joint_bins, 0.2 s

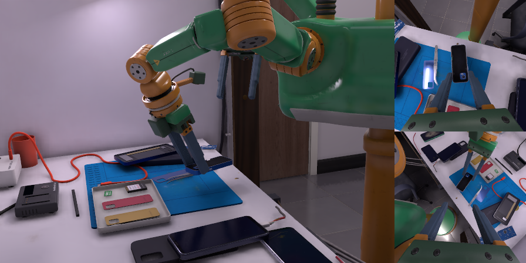R joints 142 3 -105 112 144 -36 173, 211 139 936, -6 51 -86, 100 8 -2, 62. L joints 14 111 -31 108 130 -78 66, 229 302 822, -17 -39 -91, -91 40 0, 39. Torso joints 668. Camera -177 1004 1106, 48 -84 -26, -88 -48 -5

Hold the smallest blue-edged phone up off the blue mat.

135 119 116 135 136 150 128 198 149 158 113 160 152 148 161 94 128
